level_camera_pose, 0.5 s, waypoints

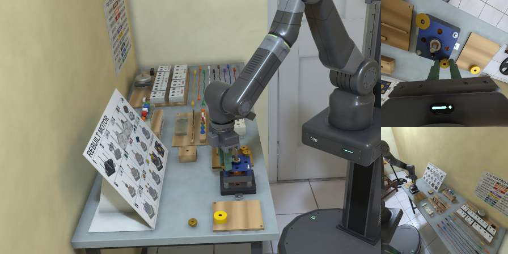R 40 723 1092, 0 100 0, 40 0 -92, 24. Base. Camera 826, -4 47 88, 100 9 0
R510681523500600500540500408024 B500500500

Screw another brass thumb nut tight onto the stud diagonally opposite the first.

R510681523500600500443500418010
